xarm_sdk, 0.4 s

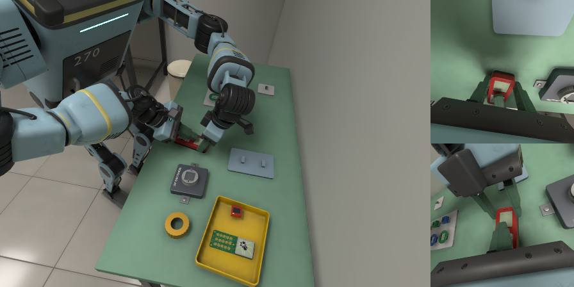R 498 -37 796, 58 46 -67, 36 -88 -30, 0. L 538 -29 786, -36 -5 -93, 15 -99 -1, 50. Base. Camera 760 -446 1313, -27 61 -75, 87 49 9
right.set_servo_cartesian([498.3, -36.6, 795.8, -155.9, -42.4, 5.2])
right.set_gripper_position(0)
left.set_servo_cartesian([537.7, -29.3, 785.8, -179.7, 21.3, 8.8])
left.set_gripper_position(383)
base.move(0.0, 0.0, 0.0)

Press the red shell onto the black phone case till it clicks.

right.set_servo_cartesian([467.8, -61.9, 852.3, -156.5, -41.7, 5.5])
left.set_servo_cartesian([538.1, -29.3, 788.6, -179.9, 21.6, 8.8])
left.set_gripper_position(341)
base.move(0.1, -0.1, 0.0)
